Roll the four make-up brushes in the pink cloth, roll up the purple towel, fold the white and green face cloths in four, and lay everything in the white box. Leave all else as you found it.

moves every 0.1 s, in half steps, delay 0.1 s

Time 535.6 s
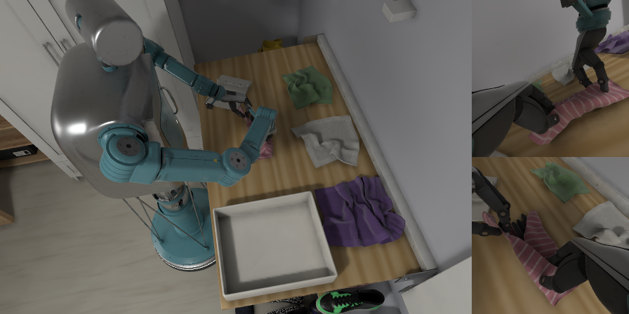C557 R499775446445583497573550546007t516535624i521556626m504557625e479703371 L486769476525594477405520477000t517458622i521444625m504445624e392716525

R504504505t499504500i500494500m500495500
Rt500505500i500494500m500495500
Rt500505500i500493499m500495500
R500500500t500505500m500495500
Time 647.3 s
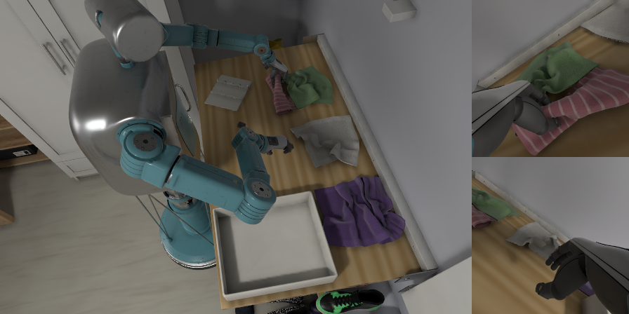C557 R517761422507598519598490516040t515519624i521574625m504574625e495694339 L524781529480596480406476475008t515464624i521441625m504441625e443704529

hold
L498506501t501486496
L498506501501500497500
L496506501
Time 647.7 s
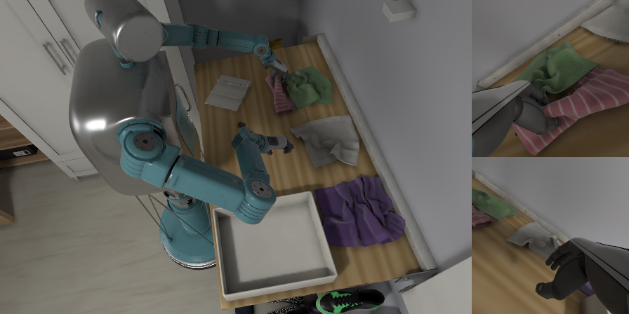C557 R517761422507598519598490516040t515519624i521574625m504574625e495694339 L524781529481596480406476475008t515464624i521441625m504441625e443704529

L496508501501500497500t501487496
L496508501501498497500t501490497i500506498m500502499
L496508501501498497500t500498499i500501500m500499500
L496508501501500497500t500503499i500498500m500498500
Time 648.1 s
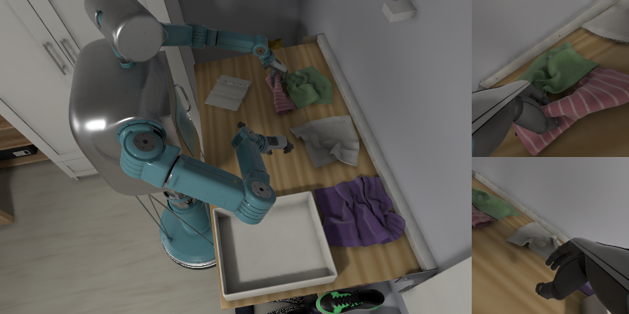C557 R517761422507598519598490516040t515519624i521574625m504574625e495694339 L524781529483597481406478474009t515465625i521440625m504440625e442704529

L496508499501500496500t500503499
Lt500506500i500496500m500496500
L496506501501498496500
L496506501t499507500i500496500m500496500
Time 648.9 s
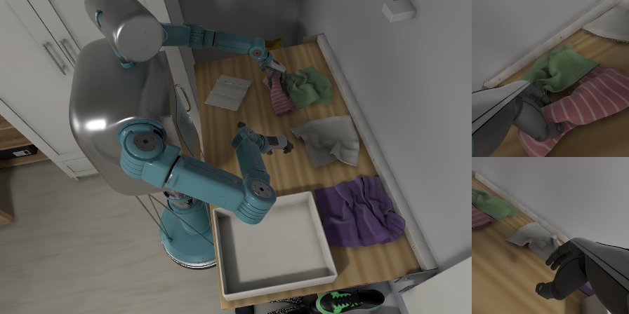C557 R517761422507598519598490516040t515519624i521574625m504574625e495694339 L523782529487598482405483474029t515477624i521433625m504433625e439705531

L497502499t499504500i500496500m500496500
L497500499501500497500t499504500
L498500501501500496500t500504500i500496500m500496500
L498498501501500496500
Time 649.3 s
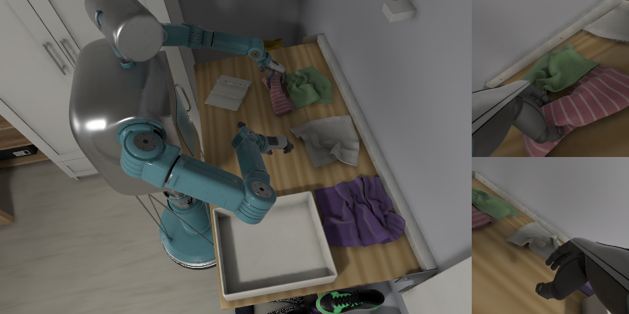C557 R517761422507598519598490516040t515519624i521574625m504574625e495694339 L523782529490598482405486473039t514482624i521428625m504428625e437705531

L498498501502500495500t501501500i500496500m500496500
L497498499m500497500
L497498499501500496500t500501500i500497500m500497500
L497494499500498494500t500502500i500497500m500497500
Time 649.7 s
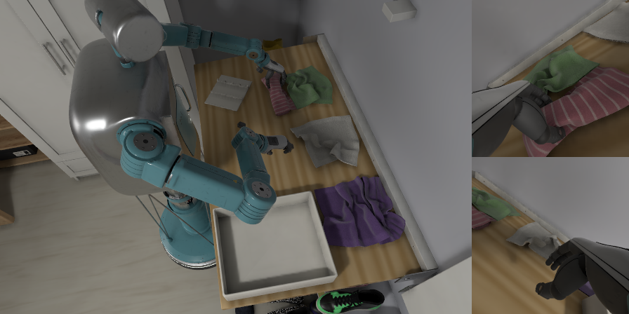C557 R517761422507598519598490516040t515519624i521574625m504574625e495694339 L523781529493598483404489473043t515483624i521425625m504424625e435705532

L496492499502498493500i500497500m500497500
L496486499499498492500t500504500i500496500m500496500
L496478499499498490500t500502500i500498500m500498500e480488516
L494472496498498488500t500504500i500496500m500496500
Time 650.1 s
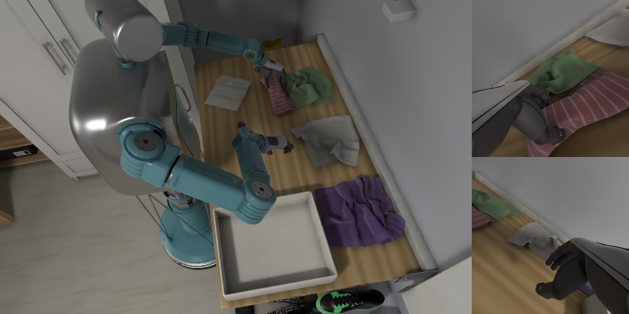C557 R517761422507598519598490516040t515519624i521574625m504574625e495693339 L522778529499599483404494471050t515486624i521421625m504420625e431704534

R500500500 L492470494497498486500
L492472490497500486500
L491474486498500488500
L488472479500500489500
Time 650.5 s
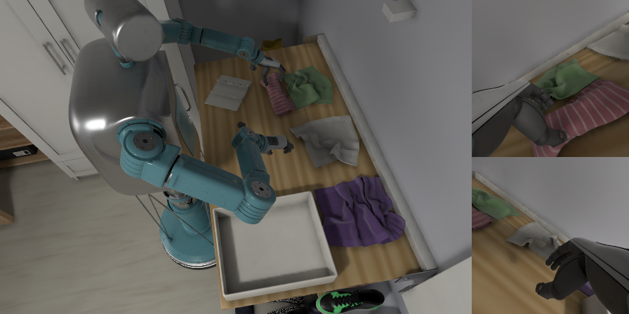C557 R517761422507598519598490516040t515519624i521574625m504574625e495693339 L521772527509598482404503471056t515488624i521418625m504418625e425702538

L485472471500500489500
L485472463500502487500
L483472459500504489500
L485478463499504492500
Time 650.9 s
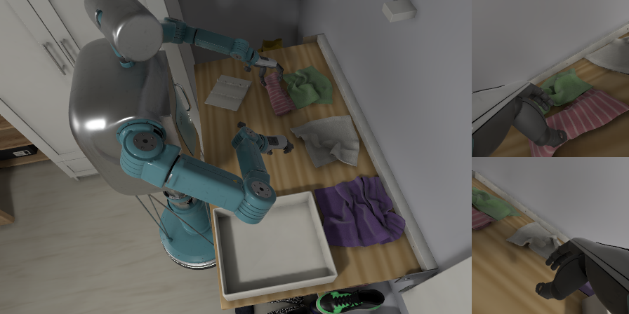C557 R517761422507598519598490516040t515519624i521574625m504574625e495693339 L518766520517597482405511472056t515489624i521418625m504418625e419703539

L490484472500502494500
L494492483
hold
hold
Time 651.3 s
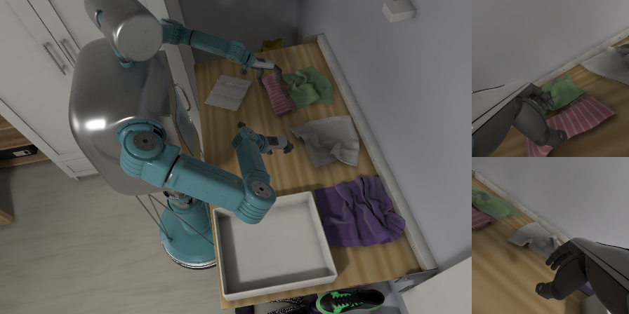C557 R517761422507598519598490516040t515519624i521574625m504574625e495693339 L516764516519597482405514473056t515489624i521418625m504418625e416703539

hold
R506496494 L508498487500504500500
R512490487498498501500t500499500i500501500m500501500 L517496471503506501500t500499500i500501500m500501500
R522484479497494499500 L527494452503510503500
R528480473497492499500 L533492439504512505500m501500500
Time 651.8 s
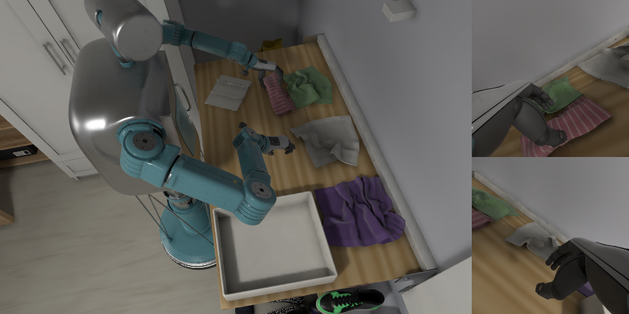C557 R520759419507598518598490518041t515519624i521575625m504575625e495691337 L519763510517597483404513477055t515488624i521418625m504418625e420705537

R530476470497492499500t500499500i500501500m500501500 L537490431506514504500m500501500
R530476470498494501500i500501500m500501500 L537490431506514504500t500499500m500500501
R532476470498494501500 L535492432505514502500i500501500m500501500
R532478470497492499500t500499500i500501500m500501500e501464474 L535490432505514502500e553508470
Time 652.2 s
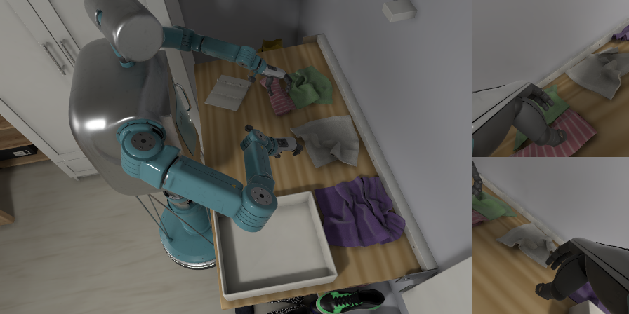C557 R527754412507598516597490523043t515518624i521576625m504576625e495685330 L528761494513598485401511488053t515487624i521419625m504419626e430709530

R530478470496492499500e502464476 L537490431505514502500t500495500i500503500m500502499
R530476470496494499500t500498500i500501500m500501500 L538490433506514504500t500499500i499500500m499500500
R532476470497494499500t500499500 L537492431506514504500t500496500i500503500m500502500
R532476470497492499500t500499500i500501500m500501500 L537490431505514502500t500501500i500501500m500500501
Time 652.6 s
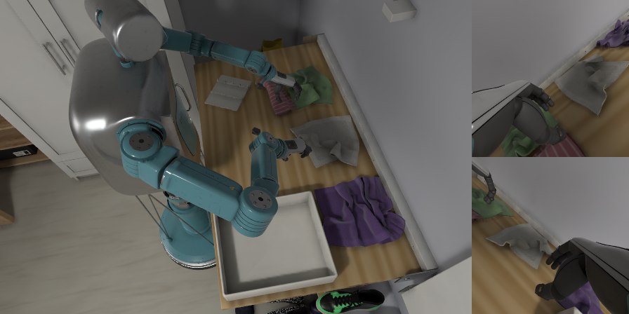C557 R532750407507599514595489528045t515517624i521577625m504577625e495679325 L535760482509599488400509497050t515485624i521420625m504420625e442710523

R530478470497492499500t500499500 L535490432505514502500m500501500
R530478470497494499500i500501500m500501500 L535492432505514502500t500501500
R530478470497494499500i500501500 L537492431507514502500m500501500
R530478470497494499500t500499500i500501500m500501500 L536492434507512502500m500501500
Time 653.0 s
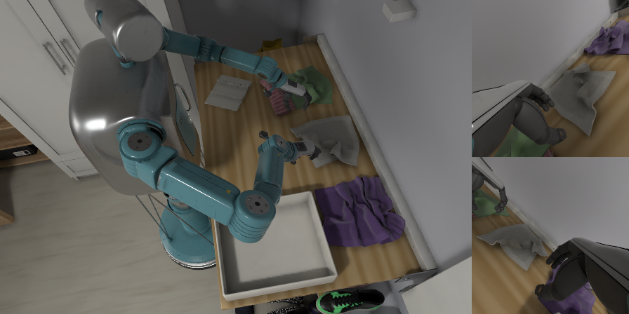C557 R539745400507599513594489533046t515516624i521577625m504578625e494674320 L542758468506599491401506508049t515485624i521422625m504421625e453710513

R524480477498494501500 L529492445504510501500
R517486483498496501500 L520494461503508501500
R510492492 L510496480
R503498497
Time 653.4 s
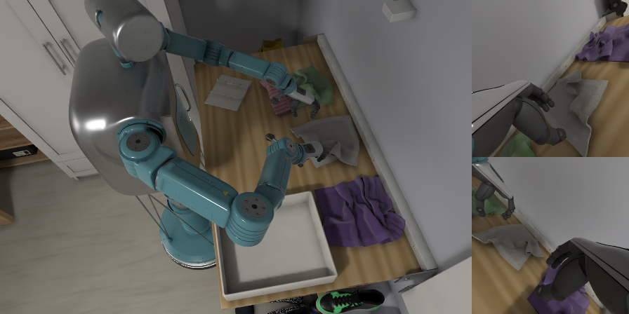C557 R543742397506599512593490536048t515516624i521578625m504578625e493670318 L547757459504600494401505514049t515485624i521422625m504421625e459708506

hold
hold
B500500499
B500500492
B500500479
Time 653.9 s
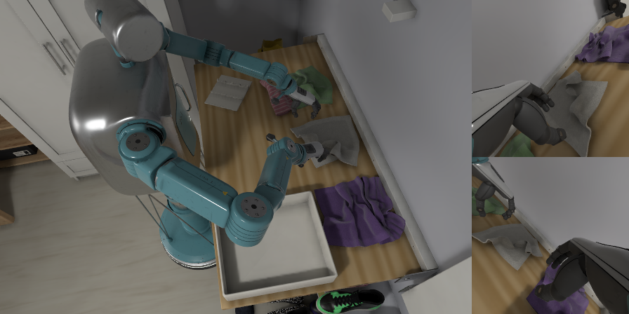C557 R542742395507599512593490534048t515516624i521578625m504578625e492670317 L548757457504600493401505515049t515485624i521422625m504421625e460709506

B500500463
B500500449
B500500439
B500500433
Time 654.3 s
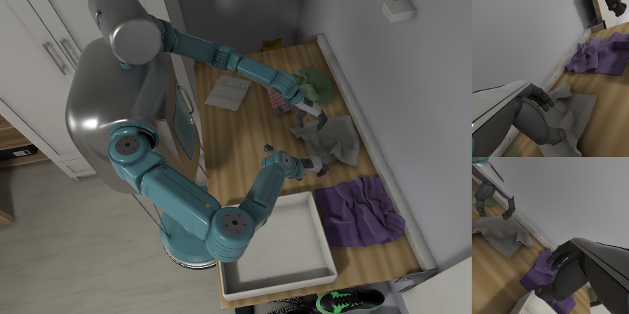C557 R538742376508599511597490521048t515516624i521578625m504578625e477670306 L552757438503600493404505529049t515485624i521422625m504421625e472709497

L500500500 B500500430
B500500431
B500500435
B500500443
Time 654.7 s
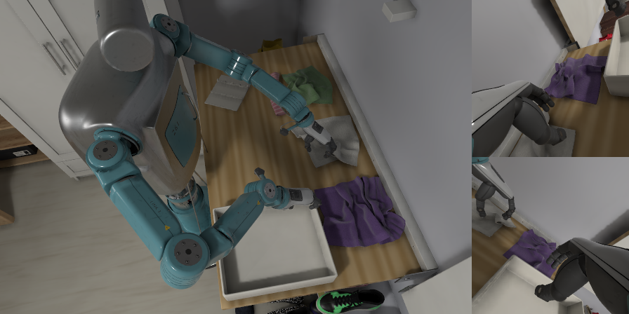C557 R527742350510599509599490501048t515516624i521578625m504578625e453670294 L553757408502600492412505548049t515485624i521422625m504421625e488709482

B500500454
B500500467
B500500482
hold
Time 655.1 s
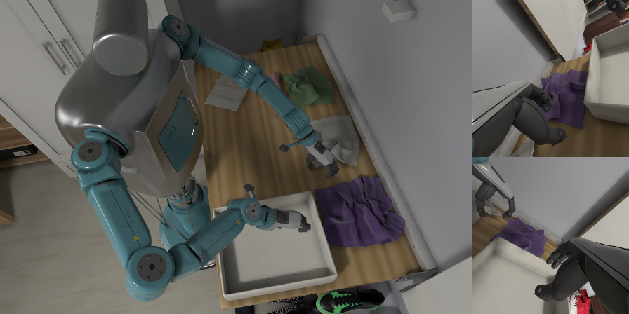C557 R519742338511599508599490490048t515516624i521578625m504578625e439670290 L552757392501600492418505557049t515485624i521422625m504421625e495709473

hold
hold
hold
hold
L505508496t500499500i500501500m500501500
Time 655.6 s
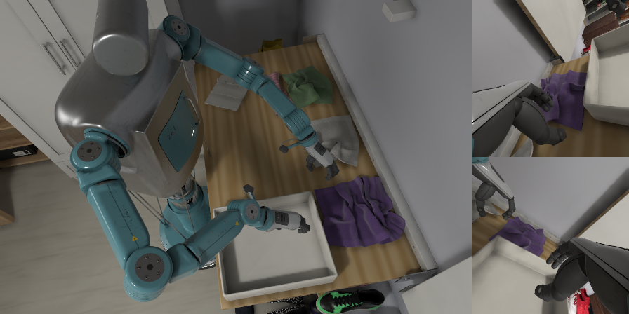C557 R519742338511599508599490490048t515516624i521578625m504578625e440670290 L552757392501600492418505557049t515485624i521422625m504421625e495709473

L509520490503500501500t501500500i500501500
L514532485503500503500t500496500i500503500m500502500
L515540482t500498500i500501500
L515544482503500501500t500496500i500502500
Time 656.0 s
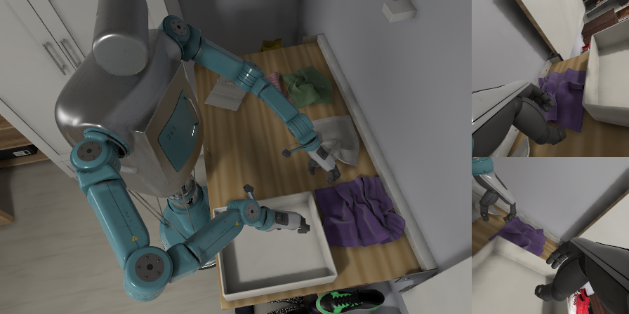C557 R519742338511599508599490490048t515516624i521578625m504578625e440670290 L554764389499600494418503557044t515483624i521423625m504423625e495709468

L515546484503500501500t500501500i500499500
L514548486t500501500
L511550490i500499500
L508550493
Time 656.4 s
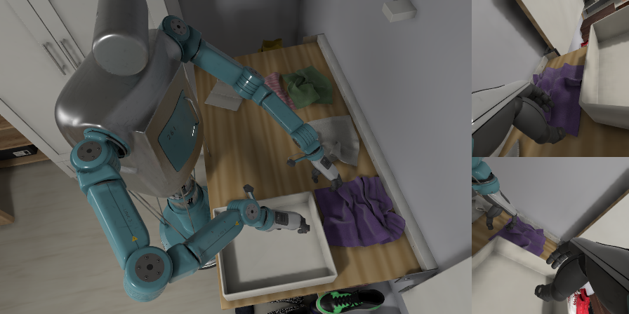C557 R519742338511599508599490490048t515516624i521578625m504578625e440670290 L557773387498600495418502557045t515483624i521423625m504423625e494708459

L508548493500500500500
L505540496
L504528499
L503516501
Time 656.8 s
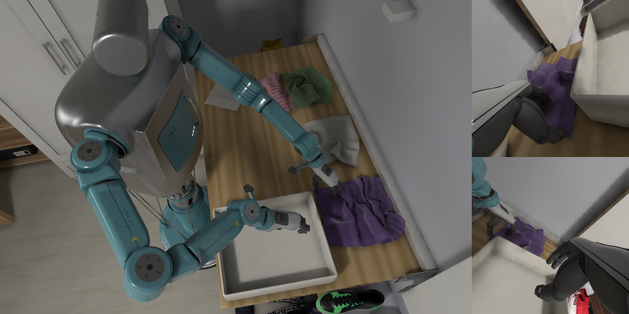C557 R519742338511599508599490490048t515516624i521578625m504578625e440670290 L558782386498600495418502557045t515483624i521423625m504423625e492708452

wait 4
L500500500
hold
hold
hold
L500504500
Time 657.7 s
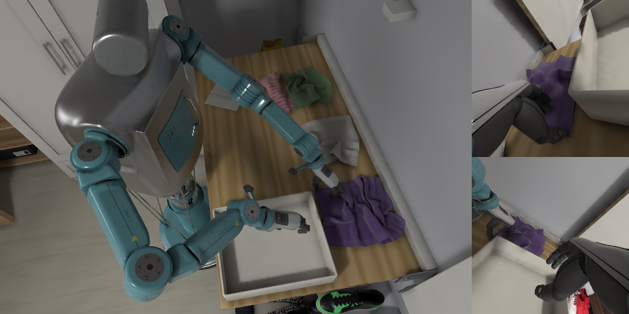C557 R519742338511599508599490490048t515516624i521578625m504578625e439670290 L558782386498600495418502557045t515483624i521423625m504423625e492708451

L500508500
L499508498
L499506498
L500508500
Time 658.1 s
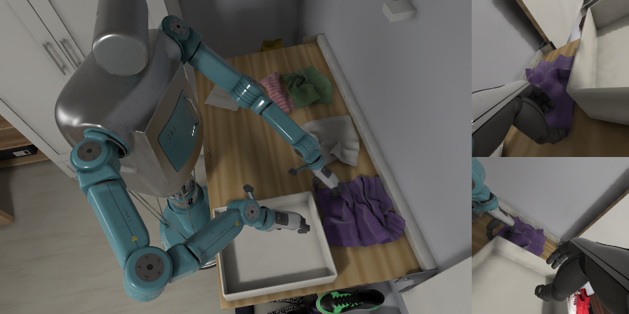C557 R519742338511599508599490490048t515516624i521578625m504578625e439670290 L558783386499600495418502557045t515484624i521423625m504424625e492707449

L500510500
Lm500499500
Lt500499500
Lt500498500
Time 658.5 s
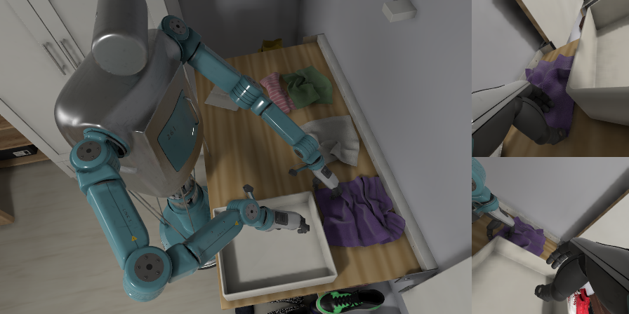C557 R519742338511599508599490490048t515516624i521578625m504578625e439670290 L558783386499600495418502557045t515484624i521423625m504424625e492707448

Lm500498501
hold
Lm500497501
Lt500497500
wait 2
Lt500496500i500502500m500500501
Lt501490499i500506499m500503500
L500508500t501483497i500511498m500505499
L500510500t502480496i500513498m500507499
L500508500500500500500t501484496i499511498m500507499
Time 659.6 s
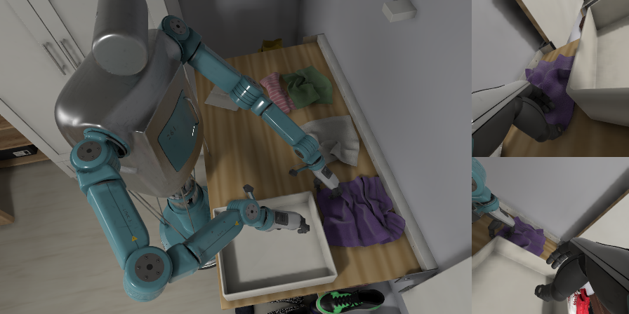C557 R519742338511599508599490490048t515516624i521578625m504578625e439670290 L559784385499600494418502557024t516469622i521433624m504428624e492706447

Lm500506500
L499508503t500494499i500506499m500506500
L498508501t500499501i500502500
L500508500500500500500t500499501i500502500m500503500
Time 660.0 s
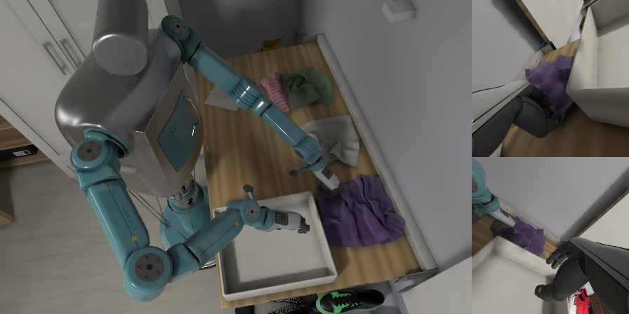C557 R519742338511599508599490490048t515516624i521578625m504578625e439670290 L559784385500600494418503557007t517460621i521440623m504436623e492706446

Lt499501501i500501501m500502501
L499508503m500502501
L499508503t499502501
L499510503t499503501i500499501
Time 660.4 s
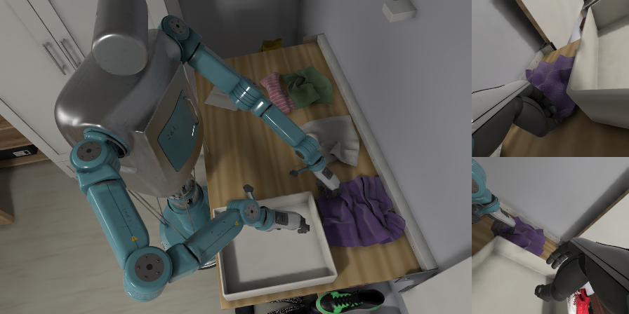C557 R519742338511599508599490490048t515516624i521578625m504578625e439670290 L560784385500600494418504557006t516461621i521442623m504438623e492705445

Lt499504502i500498501m500500501
Lt499504502i500497502
Lt499505502
L495510504
L495510504
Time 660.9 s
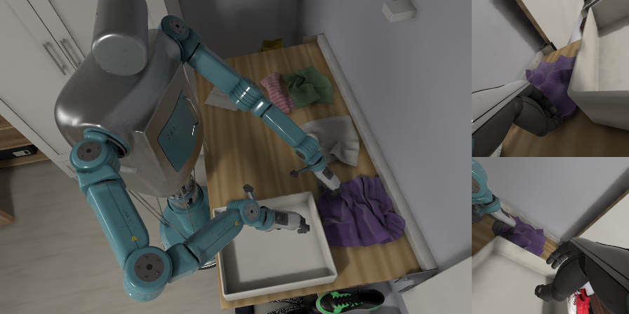C557 R519742338511599508599490490048t515516624i521578625m504578625e439670290 L560784384500600494418504557008t516464623i521441625m504439624e492705444

Lm500500501
hold
hold
L495508504500500500500t500500501i501500500m500501501
Lt500496499i500502499m500502500
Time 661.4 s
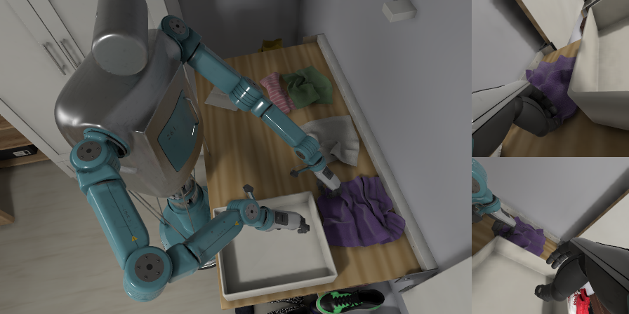C557 R519742338511599508599490490048t515516624i521578625m504578625e439670290 L560784385500600493418504557009t516464623i521441625m504439624e492705445

L495506504499500498500t501489496i500507497m500504499
L496506506497500497500t502481492i499513495m500507497
Lt502481492i499512495m501507497
Lt502483493
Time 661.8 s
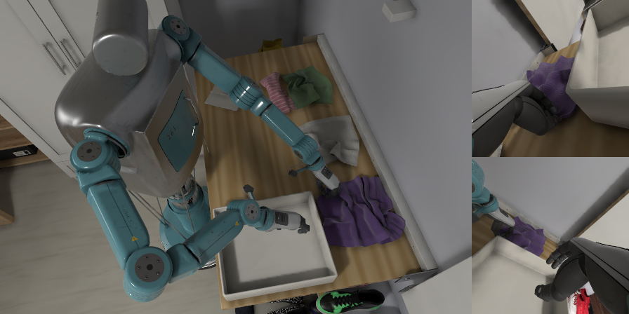C557 R519742338511599508599490490048t515516624i521578625m504578625e439670290 L559784385502600492418506557000t516458622i521444624m504445622e491708448

Lm500503499
Lt502483493i500513496
L501506502i500513495m500504499
Li500514495
Lt502482492m500505499
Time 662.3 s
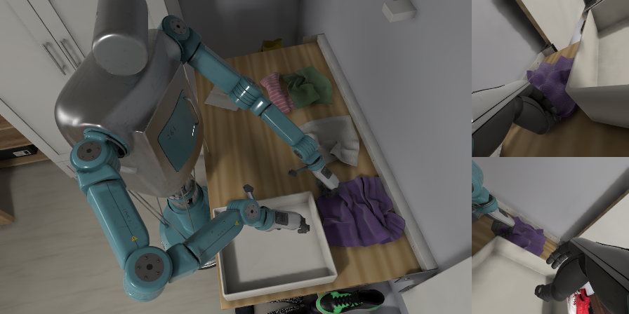C557 R519742338511599508599490490048t515516624i521578625m504578625e439670290 L560784385502600492418507557000t516458622i521444624m504445623e491707448

Li499514494
hold
Lt502481492
hold
L500500500500500500500i499515494
L497492503m501505498
L494482506t502481491
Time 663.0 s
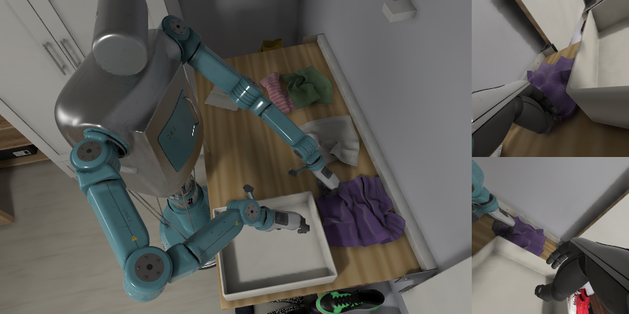C557 R519742338511599508599490490048t515516624i521578625m504578625e439670290 L560783385502600491418507557000t516458622i521444625m504446623e491708449

L489468510t502480491
L485458512502498499500
L485460516
L481466518
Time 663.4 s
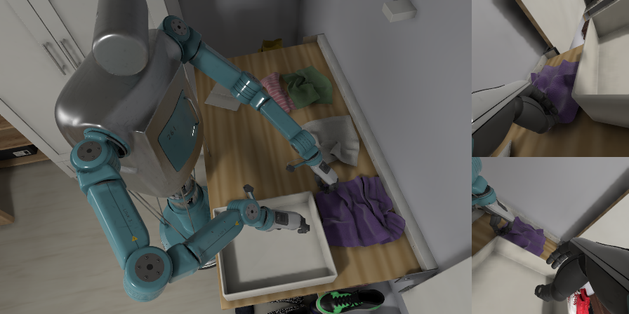C557 R519742338511599508599490490048t515516624i521578625m504578625e439670290 L557776387503600492418507556000t516458623i521444625m504446623e492711460

L478472523
L477476525497498499500
L475480532
L470482536499498498500
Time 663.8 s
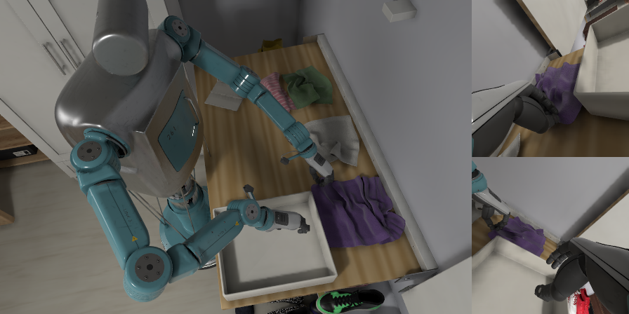C557 R519742338511599508599490490048t515516624i521578625m504578625e439670290 L552770393504600491417508555000t516458623i521444625m504446623e490714470

L469482539499496498500
L467484539
L468488541500496500500e485504554
L468490541499496498500
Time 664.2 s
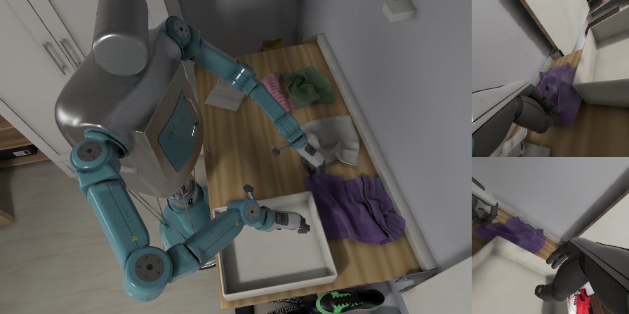C557 R519742338511599508599490490048t515516624i521578625m504578625e439670290 L545767401505599491416509553000t516458623i521444625m504446623e486716482

L468490541
L467490539
L469492539500498500500
L469492539
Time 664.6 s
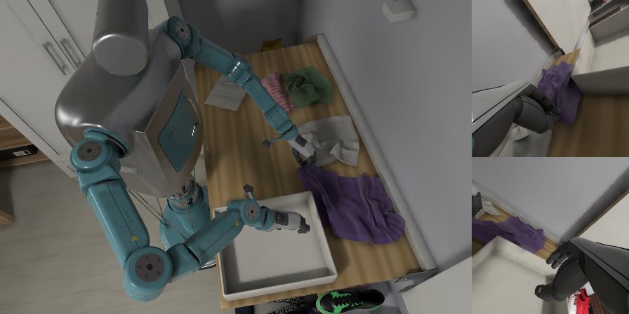C557 R519742338511599508599490490048t515516624i521578625m504578625e439670290 L538764410507599491415511551000t516458623i521444625m504446623e482717492

L471492538497498499500
L471492538
L469494539499498498500
L470494541
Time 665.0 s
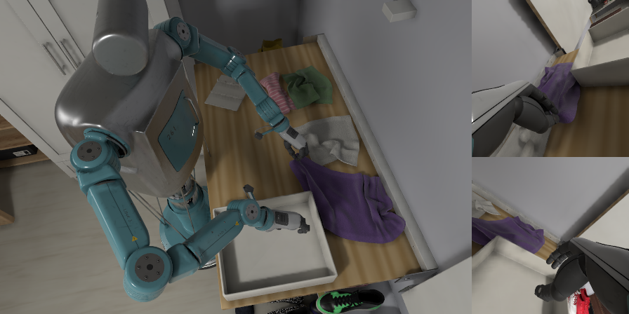C557 R519742338511599508599490490048t515516624i521578625m504578625e439670290 L532763417508599489415512550000t516458623i521444625m504446623e477716501

L472494540500498500500
L472494540500498500500
L470496541
L470496541499498498500e479480543
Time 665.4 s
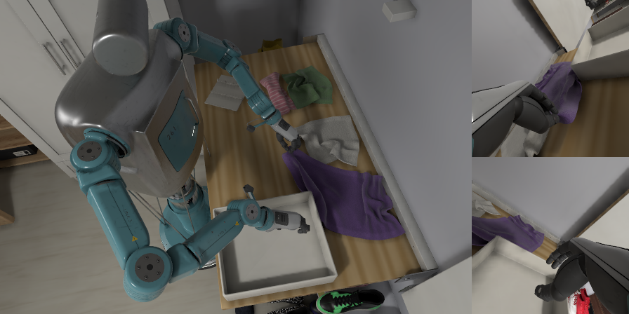C557 R519742338511599508599490490048t515516624i521578625m504578625e439670290 L526762426509599489414513549000t516458623i521444625m504446623e472714510

L470496541
L471498538
L477498532i498516494
L483500523
